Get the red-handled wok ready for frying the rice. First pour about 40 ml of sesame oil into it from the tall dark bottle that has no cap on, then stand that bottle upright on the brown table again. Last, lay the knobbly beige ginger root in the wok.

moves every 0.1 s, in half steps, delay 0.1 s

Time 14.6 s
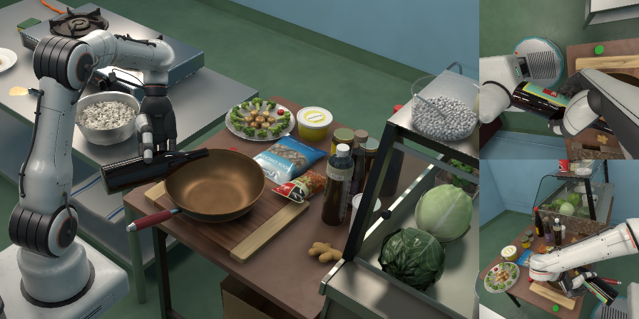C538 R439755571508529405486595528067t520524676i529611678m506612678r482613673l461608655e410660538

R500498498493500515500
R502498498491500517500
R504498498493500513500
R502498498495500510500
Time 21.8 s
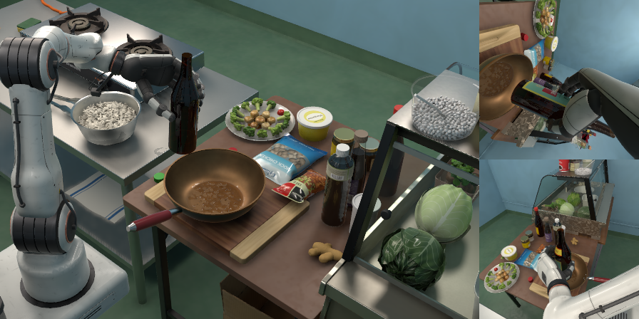C538 R461729599564537433569512572066t524523676i530611678m505611678r482611672l461606655e395653524

hold
hold
hold
hold
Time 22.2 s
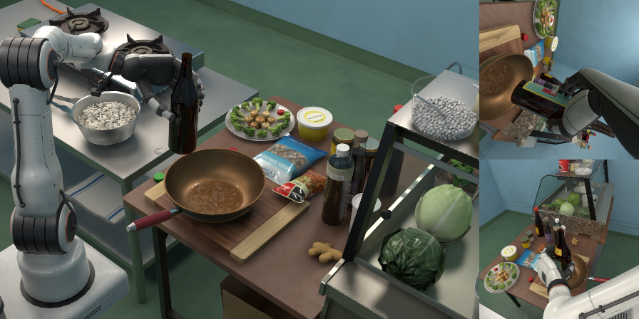C538 R461729599564537433569512572066t524523676i530611678m505611678r482611672l461606655e395653524

hold
hold
hold
hold
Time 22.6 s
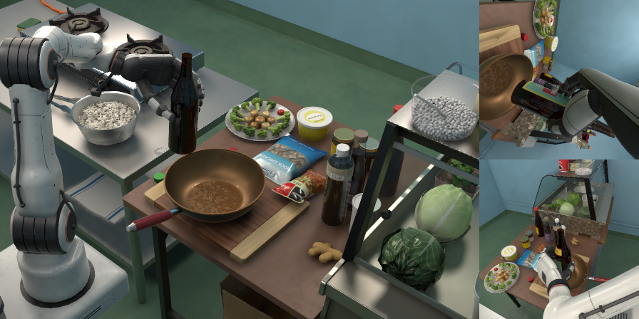C538 R461729599564537433569512572066t524523676i530611678m505611678r482611672l461606655e395653524

hold
R522498504
R547502512
R575506520
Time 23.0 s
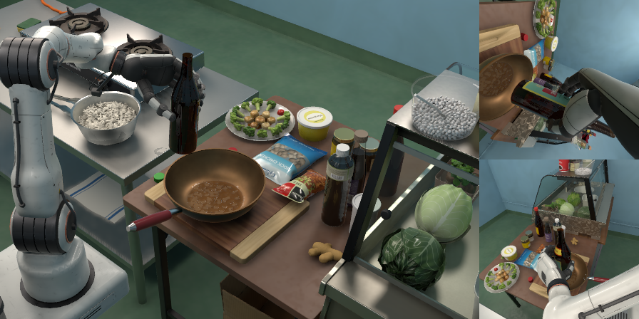C538 R464729600564537432569512571066t524523676i530611678m505611678r482611672l461606655e396653526

R590508525500498498500
R600508528
R602508528500496498500
R602508528500494498500
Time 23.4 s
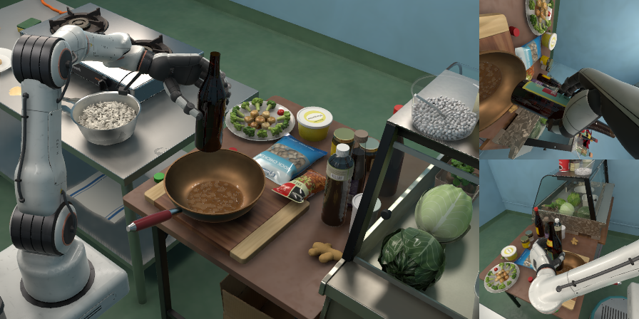C538 R484732606564536432569512571066t524523676i530611678m505611678r482611672l461606655e402657535

R604510526500494496500
R604510524502494496500
R602510524502494496500
R602510524502494496500
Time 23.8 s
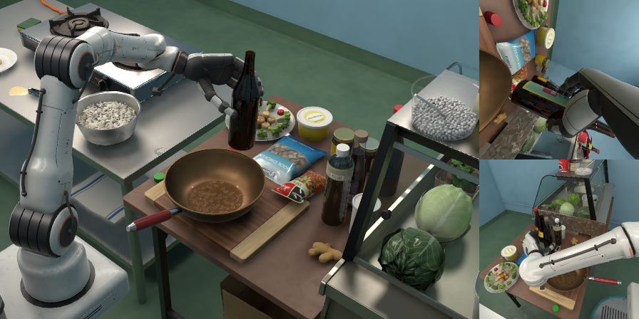C538 R507735613566535433568512573066t524523676i530611678m505611678r482611672l461606655e412663543

R602512524502494496500
R603512522502492496500
R603514520502492496500
R603514518502492496500
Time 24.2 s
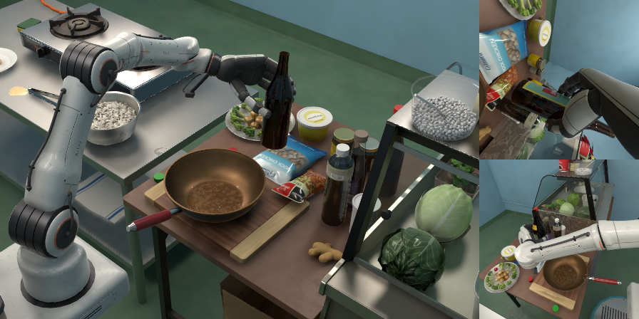C538 R530739618568534435566510574066t524523676i530611678m505611678r482611672l461606655e422671550

R603514518502492496500
R603516516504490496500
R601522514504490494500
R600530510504492494500
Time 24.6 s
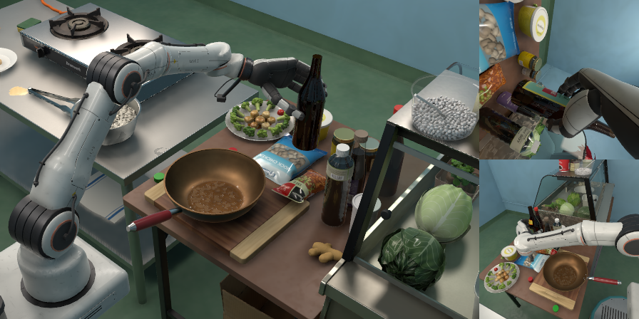C538 R552743623571534438563509577066t524523676i530611678m505611678r482611672l461606655e434682555

R596542508504492496500
R586552501504492496500
R575562496
R553566490502496496500
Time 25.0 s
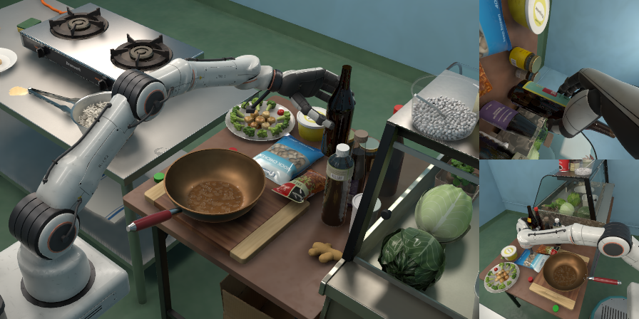C538 R572755624573534441561506579066t524523676i530611678m505611678r482611672l461606655e445697558

R533566487
R519556487
R513546489
R507532493
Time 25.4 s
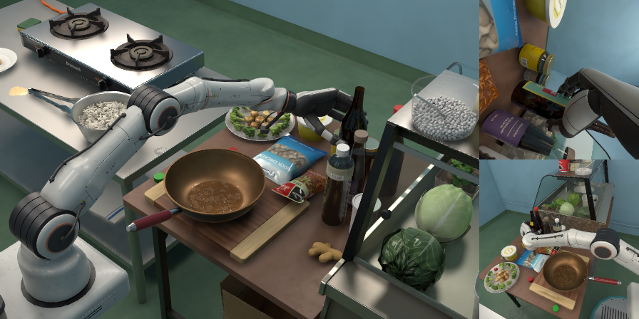C538 R580769622574534442560505580066t524523676i530611678m505611678r482611672l461606655e449705559

R502522494
R500516498
R500516498
R498514498
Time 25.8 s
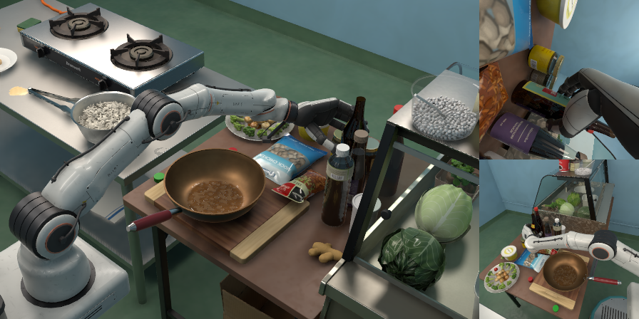C538 R581775621575534442560505580066t524523676i530611678m505611678r482611672l461606655e450707559

R498516498t500530494i499482497m500490498
R498510500t500510499i500494500m500496500r500499500
Rt500499500i500501500m500501500r500501500l500501500
Rt500499500r500502500l500502500
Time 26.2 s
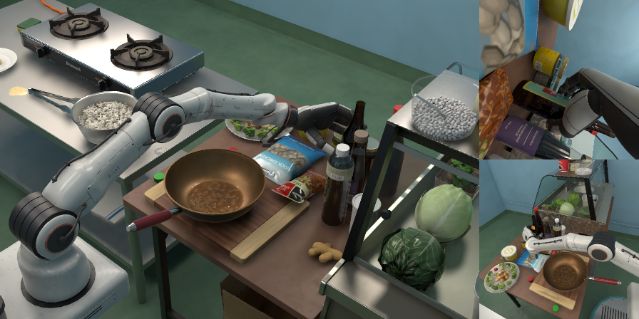C538 R581777621575533443560504580068t524522677i530612678m505611678r482611672l461606655e451709560

Rt500499500i500502500m500502500r500503500l500503500
Rt500499500i500502500m500503500r500503500l500503500
Rt500494500i500506500m500506500r500506500l500507500
Rt499488500i500510500m500510500r500510500l501513500
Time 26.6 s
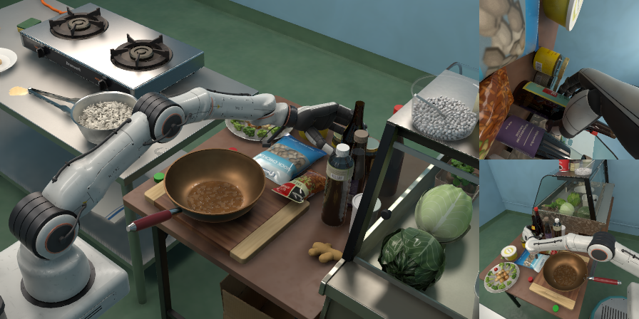C538 R581778621575534443560504580073t524520677i530614678m505614678r482614672l460609655e451709560

Rt498491500i500507500m500507500r500507500l501510500
Rt498496500i500503500m500503500
Rl500503500
hold
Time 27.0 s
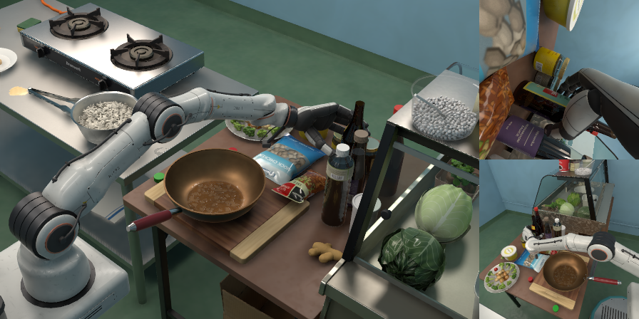C538 R581778621575534443560505580090t522510677i530622678m505622678r482622672l461621655e451709560

Rl500503500
Rl500502500
Rl500502500
hold
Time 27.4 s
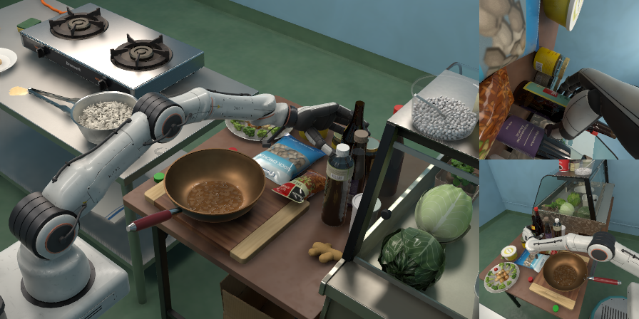C538 R581778621575534443560504580090t522511677i530622678m505622678r482622672l461625655e451709560

hold
R498496498
hold
hold
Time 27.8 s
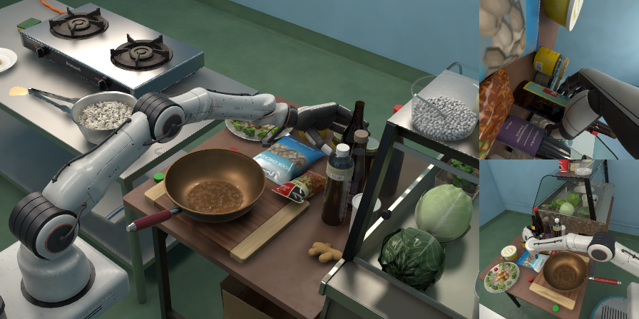C538 R581778621575534443560504580090t522511677i530622678m505622678r482622672l461626655e451708560

hold
hold
hold
hold
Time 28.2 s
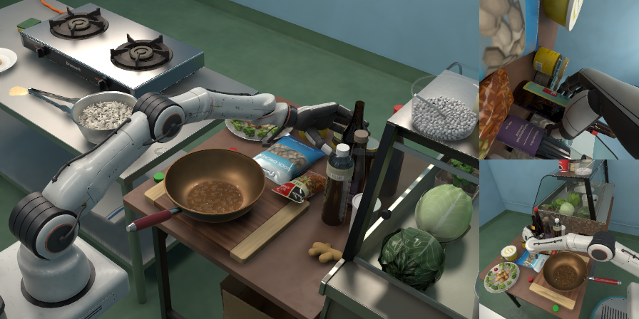C538 R581778621575534443560504580090t522511677i530622678m505622678r482622672l461626655e451708560

hold
hold
hold
hold
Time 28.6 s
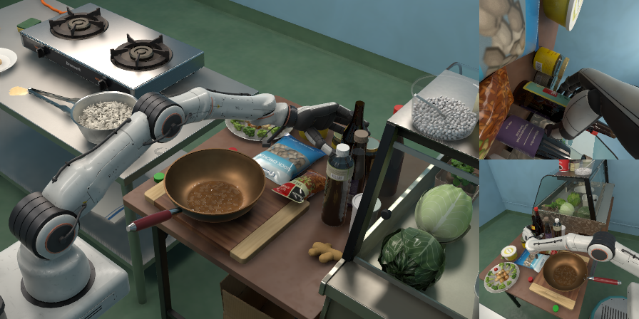C538 R581778621575534443560504580090t522511677i530622678m505622678r482622672l461626655e451708560

hold
hold
hold
hold
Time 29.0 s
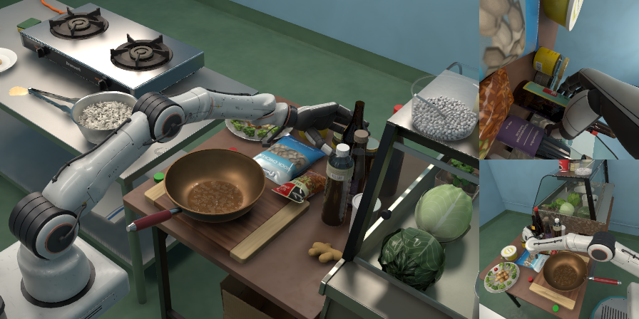C538 R581778621575534443560504580090t522511677i530622678m505622678r482622672l461626655e451708560

hold
hold
hold
hold
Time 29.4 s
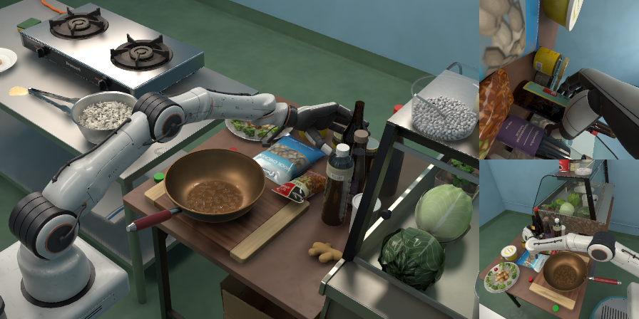C538 R581778621575534443560504580090t522511677i530622678m505622678r482622672l461626655e451708560

hold
hold
hold
hold
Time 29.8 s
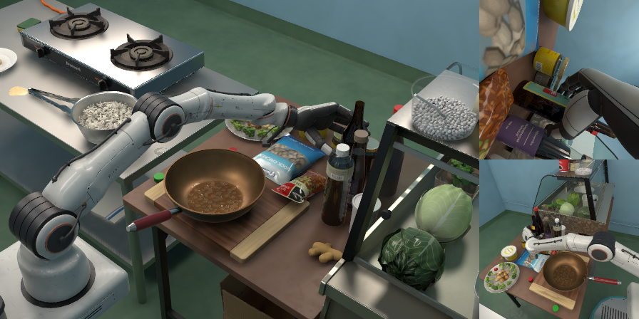C538 R581778621575534443560504580090t522511677i530622678m505622678r482622672l461626655e451708560

hold
hold
hold
hold
